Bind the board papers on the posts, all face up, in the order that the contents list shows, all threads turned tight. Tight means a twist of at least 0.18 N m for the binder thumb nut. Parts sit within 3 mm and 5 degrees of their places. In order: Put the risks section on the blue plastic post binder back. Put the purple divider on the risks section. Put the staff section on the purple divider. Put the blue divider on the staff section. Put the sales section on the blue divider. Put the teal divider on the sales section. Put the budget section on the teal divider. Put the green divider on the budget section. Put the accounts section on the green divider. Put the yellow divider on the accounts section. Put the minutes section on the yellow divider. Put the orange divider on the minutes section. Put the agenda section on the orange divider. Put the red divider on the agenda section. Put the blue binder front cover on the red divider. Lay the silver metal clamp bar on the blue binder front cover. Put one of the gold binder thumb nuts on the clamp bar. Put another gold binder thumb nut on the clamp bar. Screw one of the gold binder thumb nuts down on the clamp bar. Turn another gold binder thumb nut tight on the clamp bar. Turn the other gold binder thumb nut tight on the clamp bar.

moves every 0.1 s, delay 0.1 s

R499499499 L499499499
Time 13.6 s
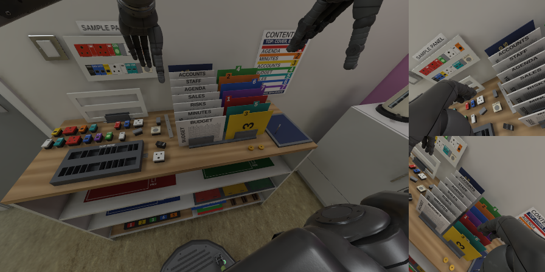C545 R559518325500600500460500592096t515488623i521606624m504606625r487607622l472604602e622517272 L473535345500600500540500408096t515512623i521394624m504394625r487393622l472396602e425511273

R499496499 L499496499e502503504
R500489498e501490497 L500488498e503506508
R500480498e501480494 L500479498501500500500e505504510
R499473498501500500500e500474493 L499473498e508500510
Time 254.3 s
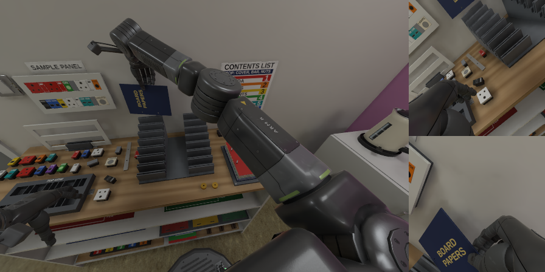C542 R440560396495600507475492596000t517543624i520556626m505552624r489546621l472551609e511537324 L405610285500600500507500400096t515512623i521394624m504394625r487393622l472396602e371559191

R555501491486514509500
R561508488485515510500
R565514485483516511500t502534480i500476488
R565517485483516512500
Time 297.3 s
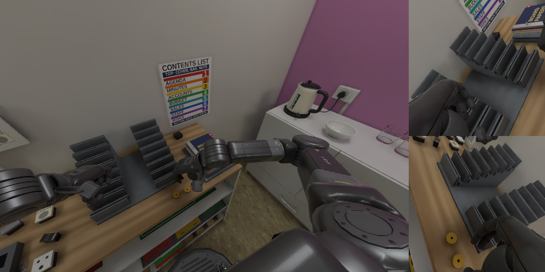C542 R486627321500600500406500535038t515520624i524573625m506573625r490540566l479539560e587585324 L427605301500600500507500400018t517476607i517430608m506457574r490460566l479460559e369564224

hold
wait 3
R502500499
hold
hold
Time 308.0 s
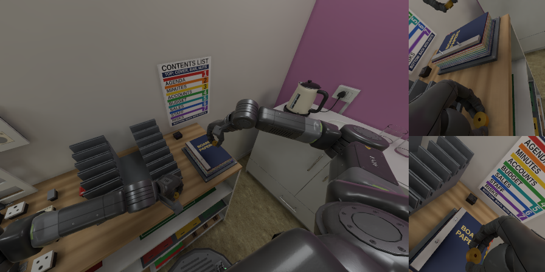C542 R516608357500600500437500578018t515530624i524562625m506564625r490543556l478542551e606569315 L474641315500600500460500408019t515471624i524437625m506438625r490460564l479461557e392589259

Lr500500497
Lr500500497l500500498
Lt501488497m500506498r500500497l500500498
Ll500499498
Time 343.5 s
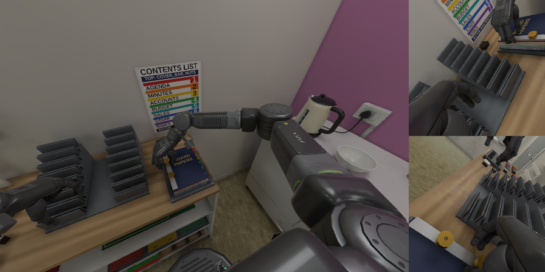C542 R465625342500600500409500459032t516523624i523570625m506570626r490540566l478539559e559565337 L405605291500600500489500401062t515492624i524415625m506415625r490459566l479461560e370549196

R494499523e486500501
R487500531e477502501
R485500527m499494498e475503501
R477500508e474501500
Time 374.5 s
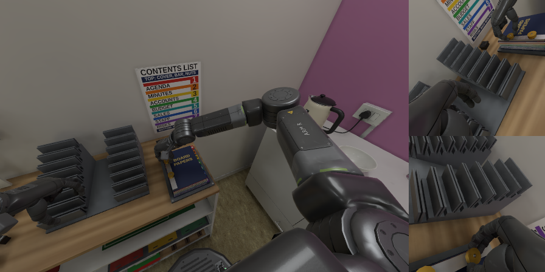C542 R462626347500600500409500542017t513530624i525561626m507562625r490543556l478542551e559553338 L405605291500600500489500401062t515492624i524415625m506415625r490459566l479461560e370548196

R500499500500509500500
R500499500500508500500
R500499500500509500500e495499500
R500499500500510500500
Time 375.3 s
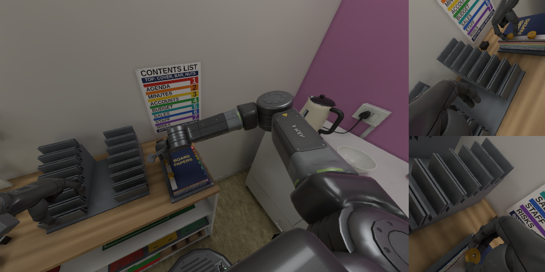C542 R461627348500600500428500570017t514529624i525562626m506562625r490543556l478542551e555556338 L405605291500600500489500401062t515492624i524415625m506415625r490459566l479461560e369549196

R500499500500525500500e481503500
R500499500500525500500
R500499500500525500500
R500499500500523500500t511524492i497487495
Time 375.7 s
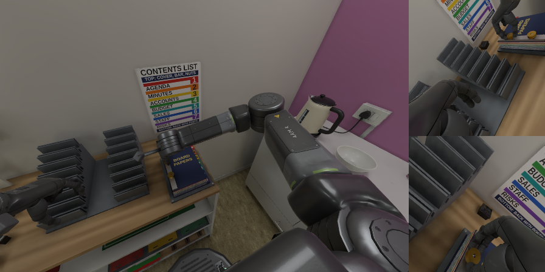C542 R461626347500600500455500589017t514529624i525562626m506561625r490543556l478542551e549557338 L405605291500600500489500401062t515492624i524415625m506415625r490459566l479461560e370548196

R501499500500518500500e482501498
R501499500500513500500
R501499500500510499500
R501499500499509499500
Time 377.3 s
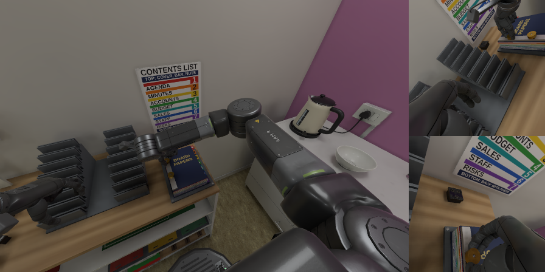C542 R462626348500600500519500598017t515529625i525561626m506561624r490543556l478542551e533560336 L405605291500600500489500401062t515492624i524415625m506415625r490459566l479461560e370548196

R501499501500519500500
R501499501500513500500
R501499501500509500500
R501499501500508499500
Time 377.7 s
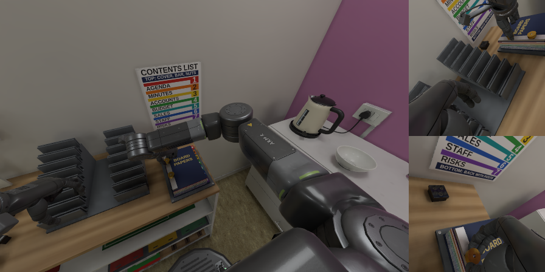C542 R462626348499600500544500590017t514529625i525561626m506561624r490543556l478542551e528563334 L405605291500600500489500401062t515492624i524415625m506415625r490459566l479461560e370548196

R501499501499509499500
R501499501499510500500t512525491m499492497e491500497
R501499501500515500500e489497496
R502499501500519500500e484493495
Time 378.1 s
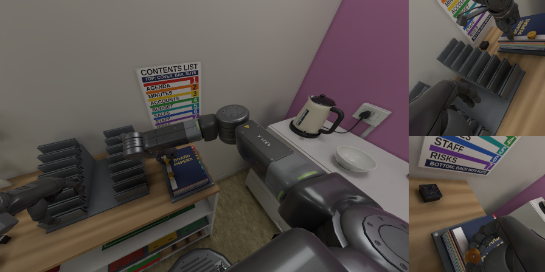C542 R462626348500600500554500584017t515529625i525561626m506561625r490543556l478542551e526564333 L405605291500600500489500401062t515492624i524415625m506415625r490459566l479461560e370548196

R501499501500518500500
R501499501500513500500
R502499501500510500500e492497497
R502499501499509500500
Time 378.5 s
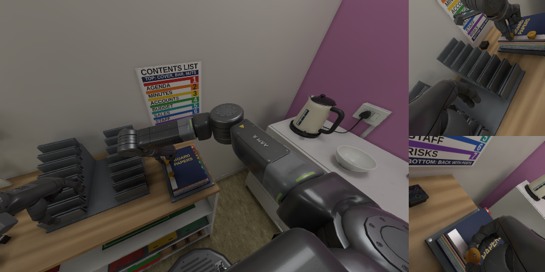C542 R462626347500600501570500571017t515529625i525562626m505561625r490543556l478542551e521562332 L406605291500600500489500401062t515492624i524415625m506415625r490459566l479461560e370548196

R502499501499509500500e492494497
R501499501500509500500
R501499501500511500500e491496496
R502499501499512500500
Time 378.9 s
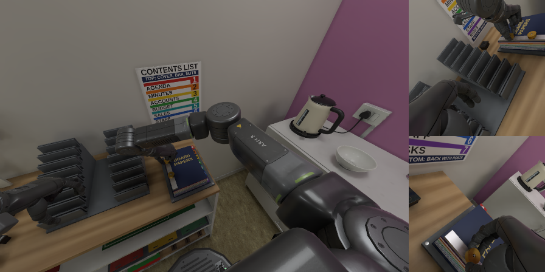C542 R462626347500600500578500563017t515529625i525562626m505561625r490543556l478542551e519561331 L406605291500600500489500401062t515492624i524415625m506415625r490459566l479461560e370548196

R502499501499509500500e493496497
hold
Ri496486495m500493497
R502499501500501500500
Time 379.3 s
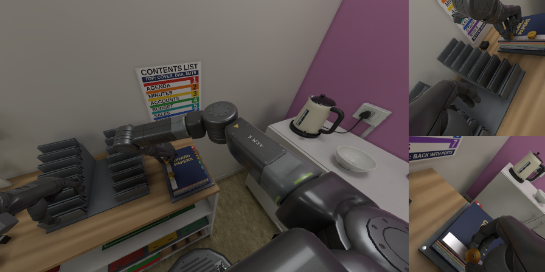C542 R462626347500600500584500554017t515529625i525562626m505561625r490543556l478542551e517560330 L406605291500600500489500401062t515492624i524415625m506415625r490459566l479461560e370548196

hold
hold
Rt506512497i499493498m500496499
Rt499500500i501500500m500499500
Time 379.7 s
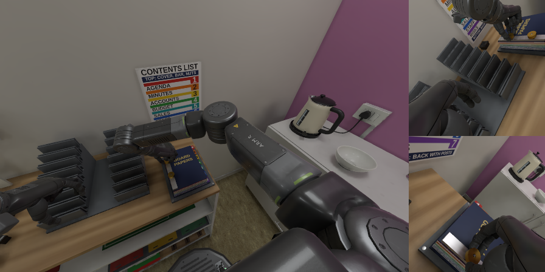C542 R462626347500600500584500554018t515529625i523562626m505561625r490543556l478542551e517560330 L406605291500600500489500401062t515492624i524415625m506415625r490459566l479461560e370548196

Rt500499500i500501500m500501500
R501499501t501499500i500502500m500502500
Rt502499500i499502500m500503500
R501499500t502498500i500503500m500503500
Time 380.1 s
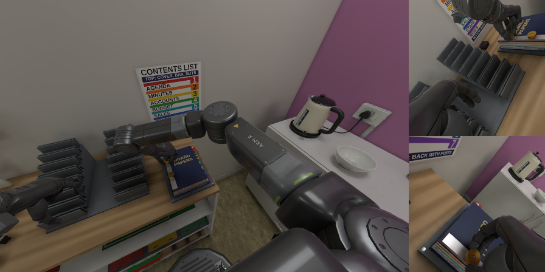C542 R462626348500600500585500553022t514526625i524563626m505562625r490543556l478542551e516560330 L406605291500600500489500401062t515492624i524415625m506415625r490459566l479461560e370548196

Rt501496500i500506500m500506500r500498504l500499501
Rt500497499m501505500r500499503l500498505
Rt500499499m501504500r500498507l500499504
Rr500499504l500499503
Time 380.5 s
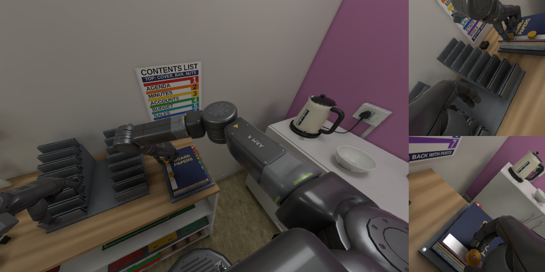C542 R462626348500600500585500553031t515523625i524569626m505568625r490542558l478540553e516560330 L406605291500600500489500401062t515492624i524415625m506415625r490459566l479461560e370548196

R502499499t500501500r500500504l500500502
R503500499r500500502
R504500499500495500500r500500502l501500502
R503500500500485500500r500500502
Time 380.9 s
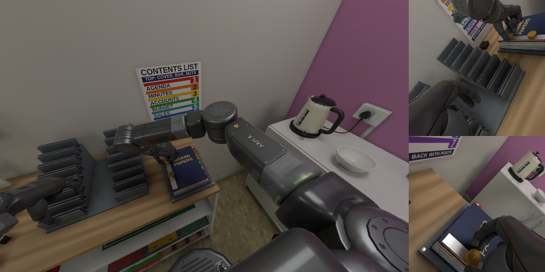C542 R462626348500600500585500553032t515523624i524570626m506570625r490541564l478540557e517560330 L406605291500600500489500401062t515492624i524415625m506415625r490459566l479461560e370548196

R502499500500472500500r500500502l500500502
R501499500500460500500r500499501
R501499500500452500500l500500501e528482511
R501499500500449500500
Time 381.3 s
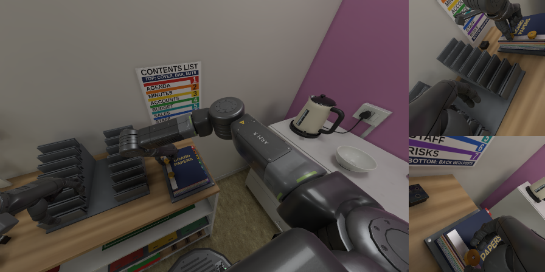C542 R463626348500600500562500579032t515523624i524570626m506570625r490541566l478540559e523557332 L406605291500600500489500401062t515492624i524415625m506415625r490459566l479461560e370548196

R501498499500448500500l501499501
R501499499500449501500e541487509
R499499499500448501500i501498499
R496499498499447501500
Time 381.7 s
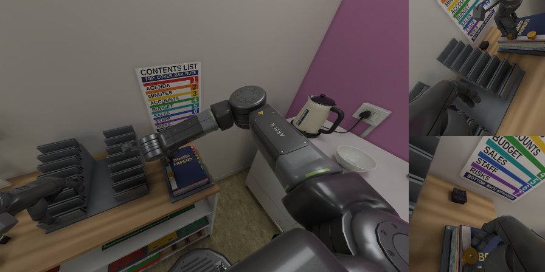C542 R463626348501600500496500600032t516524624i522572626m506570625r490540566l479539560e537551337 L405605291500600500489500401062t515492624i524415625m506415625r490459566l479461560e370548196

R493499496499451501500i503496499e533493502
R491498493499458502500t499501500i504498500 Le500501500
R489498490499470502500t500506499i504497499m500497499r500500499l500501498
R494500494500485501500t501511498i502495499m500495499r500500497l500500497
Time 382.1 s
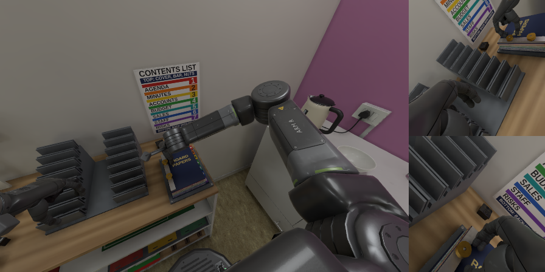C542 R462627348500600500437500577031t515524624i521571625m506570625r490540566l479539560e550548337 L405605291500600500489500401062t515492624i524415625m506415625r490459566l479461560e368548195

Rt500498500i501500500m500501500r500500501l500500501
Rt500495501i500502501m500503501l500500501
Rt500494501
Rt500498500
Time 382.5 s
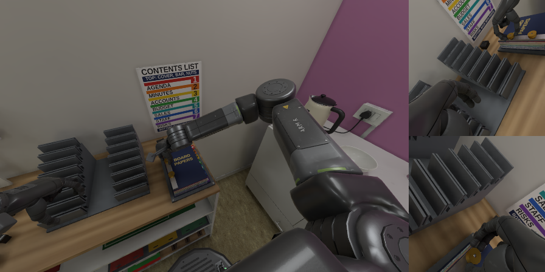C542 R462626347500600500427500568029t515525624i524569625m506569625r490540566l479539559e554547338 L405605291500600500489500401062t515492624i524415625m506415625r490459566l479461560e370548196

hold
hold
R499499499
Rt500504500i500495500m500495500
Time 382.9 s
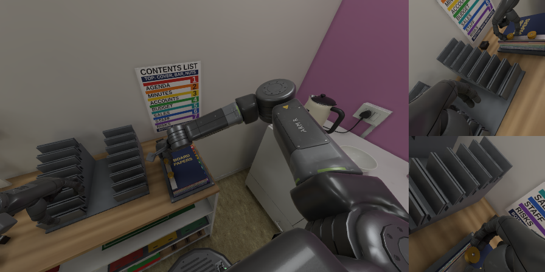C542 R462626347500600500427500568032t515523624i523570625m506570625r490540566l479539559e554547337 L405605291500600500489500401062t515492624i524415625m506415625r490459566l479461560e370548196

hold
Ri500495500m500495500
Rt500503501i500495500m500495500
Rt500503500i500495500m500495500
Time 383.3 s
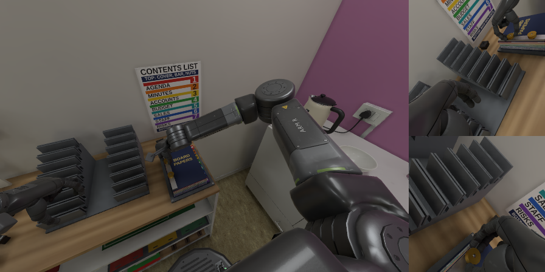C542 R462626347500600500427500568023t515527624i523565626m506565625r490540566l479539559e553547337 L405605291500600500489500401062t515492624i524415625m506415625r490459566l479461560e370548196

Rt500499500i500499500m500495500
Rt501509498i499495498m500496498r500500499
Rt502519495i499491497m500493496r500500497l500500497
Rt502519494i499491497l501500497
Rt501517495r500500497
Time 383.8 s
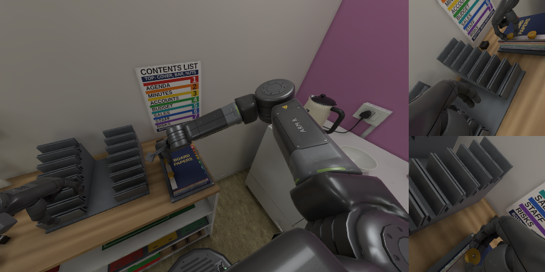C542 R462626347500600500427500568019t515528624i524563625m506562625r490540565l479539558e553547337 L405605291500600500489500401062t515492624i524415625m506415625r490459566l479461560e370548196

Rt501518495i498490497m499492497r500500497l501501498
Ri498489497m499491497l500500498
R501499500500502500500t502519494r500500497l500500498
R501499500500505500500m500491496r500500497l500500498
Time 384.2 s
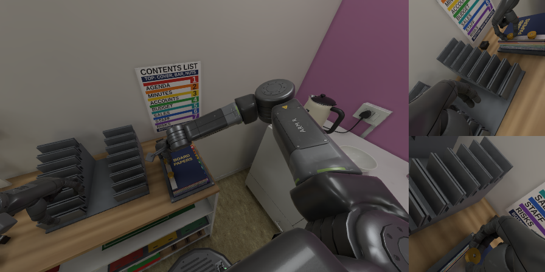C542 R462626347500600500427500568018t515529624i524563625m506562625r491540562l479540555e553547338 L405605291500600500489500401062t515492624i524415625m506415625r490459566l479461560e370548196

R501499500500509500500t502520493l500501498
R501499500500512500500i498489496r499501497l500501498
R501499500500515500500t503521493m500491496l500501498e490501500
R501499500500516500500t505521493i498488496
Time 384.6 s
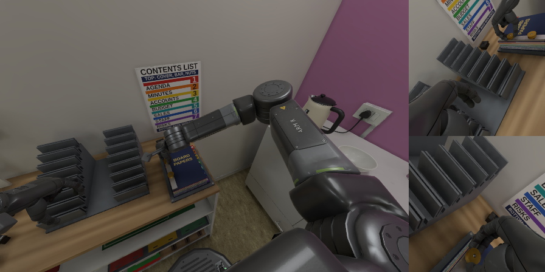C542 R461626347500600500435500576018t513529624i524562626m506561625r490540558l479540553e551548338 L405605291500600500489500401062t515492624i524415625m506415625r490459566l479461560e370548196

R502499500500517500500t506523492m500490495r500501499l500501499
R502499500500517500500t507525491i497488496m499489495
R502499500500517500500r500502499
R502499500500517500500t509524492i497488496m499488495e484498498
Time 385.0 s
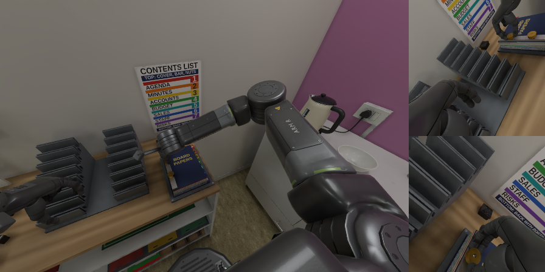C542 R462625347500600500454500589017t511530624i525561625m507562625r490541557l478542551e547549337 L405604291500600500489500401062t515492624i524415625m506415625r490459566l479461560e370548195

R502499501500517499500t511524492
R502499501500516499500
R502499500500514500500
R501499500500510500500
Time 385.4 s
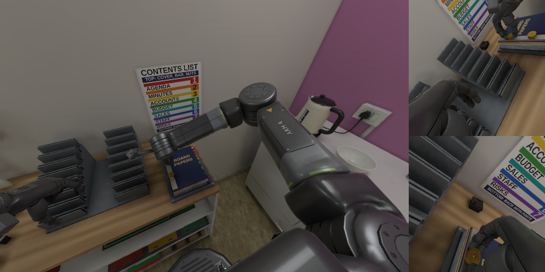C542 R462626348500600500475500597016t511530624i524561625m506561625r490543556l478542551e542550337 L405605291500600500489500401062t515492624i524415625m506415625r490459566l479461560e370548196

R501499500500508500500t512525491
R502499500500506500500
R502499500500506500500
R501499500500506500500
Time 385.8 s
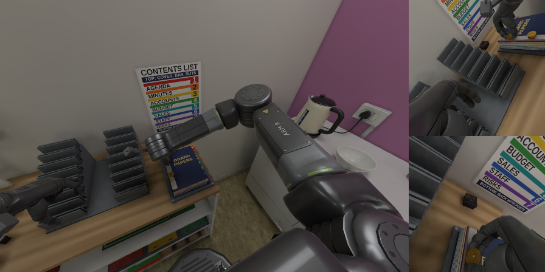C542 R462626348500600500486500599017t512530624i524561625m506561625r490543556l478542551e539551337 L405605291500600500489500401062t515492624i524415625m506415625r490459566l479461560e370548196

R501499500500506500500
R501499500500506500500t512525491i497487495
R501499500500506500500
R501499500500506500500
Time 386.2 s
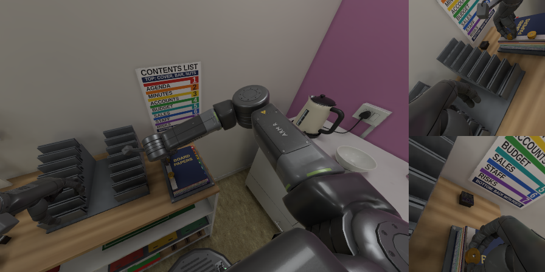C542 R462626348500600500494500600017t512529624i524561625m506561625r490543556l478542551e537551337 L405605291500600500489500401062t515492624i524415625m506415625r490459566l479461560e370548196

R501499500500506500500
R501499500500506500500
R501499500500507500500t512526490
R501499500500508500500
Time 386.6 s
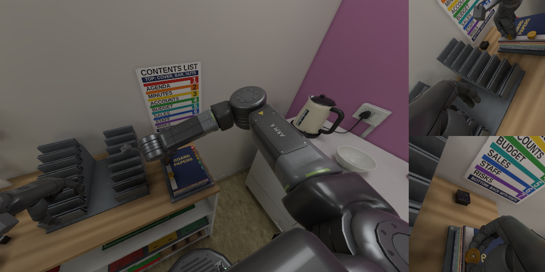C542 R462626348500600500501500600017t513529624i524561625m506561625r490543556l478542551e536552336 L405605291500600500489500401062t515492624i524415625m506415625r490459566l479461560e370548196

R501499500500508500500
R501499500500500500500
Rt514526490
hold
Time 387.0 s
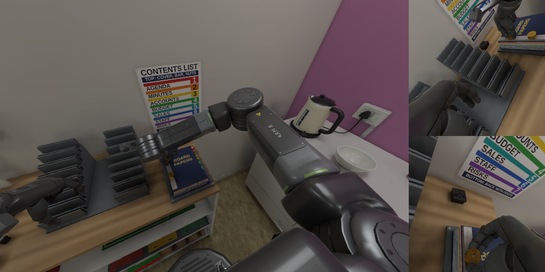C542 R462626348500600500508500600017t512529624i524561625m506561625r490543556l478542551e534553336 L405605291500600500489500401062t515492624i524415625m506415625r490459566l479461560e370548196

hold
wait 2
R501499500500502500500t515527490i497486495
R500499500500503500500
R500499501500504500500
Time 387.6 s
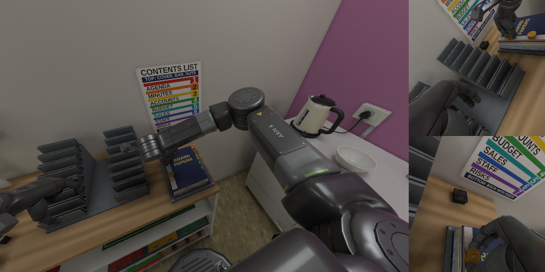C542 R462626348500600500506500600017t513529624i523562625m506561625r490543556l478542551e535552336 L405605291500600500489500401062t515492624i524415625m506415625r490459566l479461560e370548196

hold
R500499500500503500500
hold
hold
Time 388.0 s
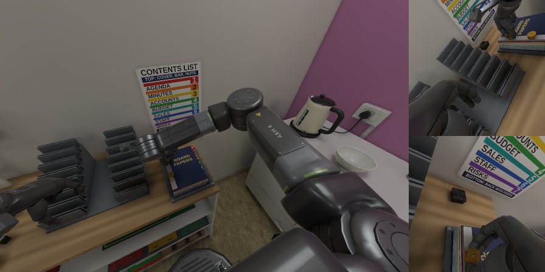C542 R462626348501600500509500600017t513529624i523562625m506561625r490543556l478542551e534553336 L405605291500600500489500401062t515492624i524415625m506415625r490459566l479461560e370548196

Rt512521493i498489496m499491496
Rt504507499i499496499m500497499
Rt500499500i500501500m500501500
R501499500t501499500i500502500
R501499500t502499500i500502500m500502500
Rt502498500i500502500m500502500
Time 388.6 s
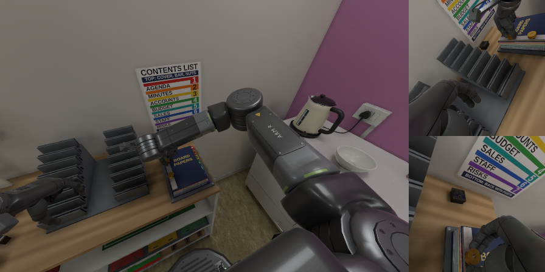C542 R462626348500600500510500600021t511527624i523563625m506562625r490543556l478542551e533553336 L405605291500600500489500401062t515492624i524415625m506415625r490459566l479461560e370548196

Rt502496500i500505500m500506500r500499501l500499501
Rt503493500i500508500m500509500r500497503
Rr500498506l501498505
Rt502498500l501499504
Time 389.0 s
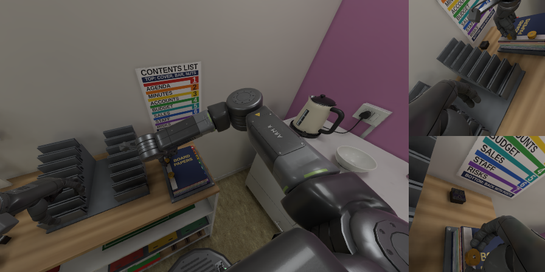C542 R462626348500600500510500599034t514521624i523570625m506570625r490540558l478541552e533553336 L405605291500600500489500401062t515492624i524415625m506415625r490459566l479461560e370548196

Rr500500503
Rr500500502l500500502
Rt500501500r500500502
Rr500500502l500500502
Rr500500502l500500502
R501498500r500500502
R501495500
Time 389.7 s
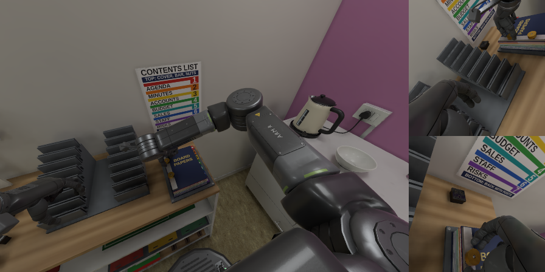C542 R462626348500600499510500599036t515521624i523572625m506572625r490540564l478540558e533553336 L405605291500600500489500401062t515492624i524415625m506415625r490459566l479461560e370548196

R501491499l501500501
R502487499500498501500
R503485497501491500500
R504486494501481500500e519485503
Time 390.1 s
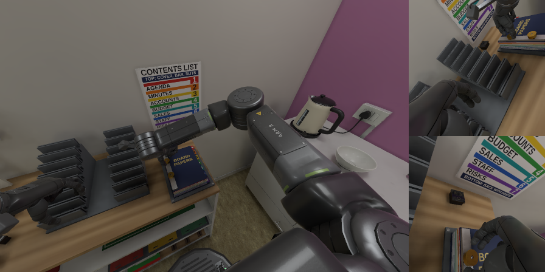C542 R462624348500600499509501600036t515521624i523572625m506572625r490540566l479540559e534551336 L405605291500600500489500401062t515492624i524415625m506415625r490459566l479461560e370548196

R506491489500468500500e529487504
R507496487499456500500e539490504
R508499485499451500500e546495504
R508499484500449501500e544495501
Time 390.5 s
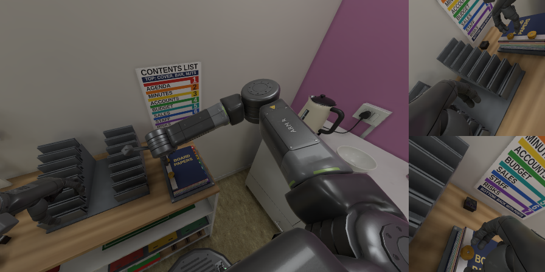C542 R463620344501600500470500595036t515521624i523572625m506572625r490540566l479540559e545547337 L405605291500600500489500401062t515492624i524415625m506415625r490459566l479461560e370548196

R508500483500449501500e540496499
R507497484500450501500e532489497 Le501495500
R507499486500456500500e519485496
R507500488499462500500e510483496
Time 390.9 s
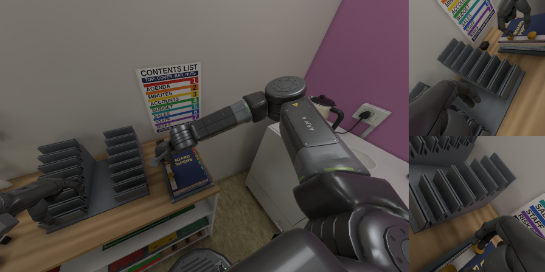C542 R466620338501600500415500553036t515521624i523572625m506572625r490540566l479540559e560544337 L405605291500600500489500401062t515492624i524415625m506415625r490459566l479461560e370548196

R505498490499466501500e503483496 Le499504500
R505499491500468501500e505498499
R504499491500469501500e511524503
R505499490500469500500e513541504
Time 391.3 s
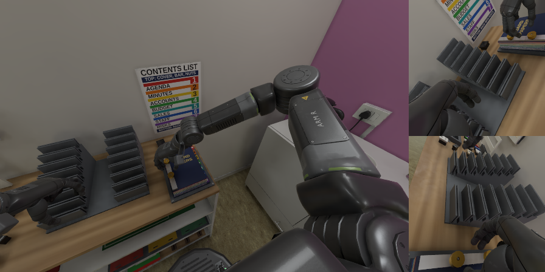C542 R468620333500600500400500507036t515521624i523572625m506572625r490540566l479540559e563539336 L405605291500600500489500401062t515492624i524415625m506415625r490459566l479461560e370549196

R506500491500470500500e507540503
R506501492500473500500e500528502
R503502494500481501500
R502509497500491500500
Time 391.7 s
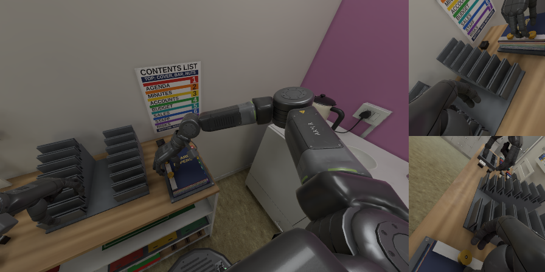C542 R469620329500600500406500467036t515521624i523572625m506572625r490540566l479540559e566552337 L405605291500600500489500401062t515492624i524415625m506415625r490459566l479461560e369549195

R502513499
R502513500
R501510500
R501506500
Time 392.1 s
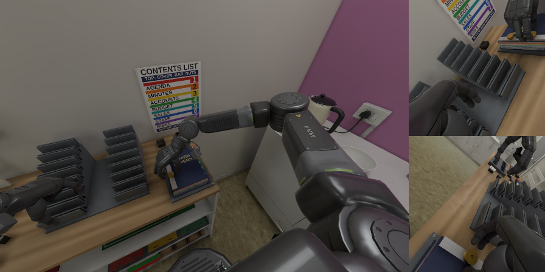C542 R470624329500600500409500460036t515521624i523572625m506572625r490540566l479540559e565556337 L405605291500600500489500401062t515492624i524415625m506415625r490459566l479461560e370549196

R501502500
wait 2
R501499499
R500499499t500503500i500499500m500499500
R500499499t501508499i500496499m500496499r500500499l500500499
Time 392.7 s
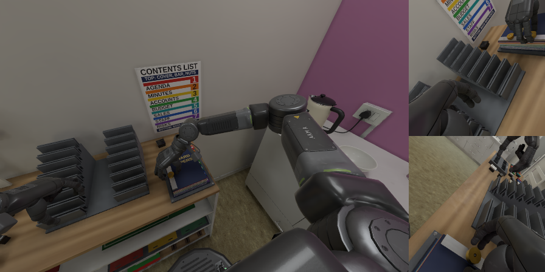C542 R470626329500600500408500460036t515521624i523572625m506572625r490540566l479540559e565557337 L405605291500600500489500401062t515492624i524415625m506415625r490459566l479461560e370549196

R502499496t500502500i500499500m500499500r500500501l500499500
R507499492r500500501
R516499490t500497500
R521499492
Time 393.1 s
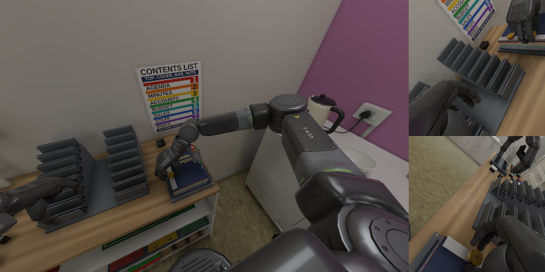C542 R470626327500600500409500460031t515525624i523570625m506570625r490540566l479539559e566557337 L405605291500600500489500401062t515492624i524415625m506415625r490459566l479461560e370549196

R511498502t500499500e509498498
R496499515m500497499e493500501
R487500527m500494499e484503503
R485500532m499492498
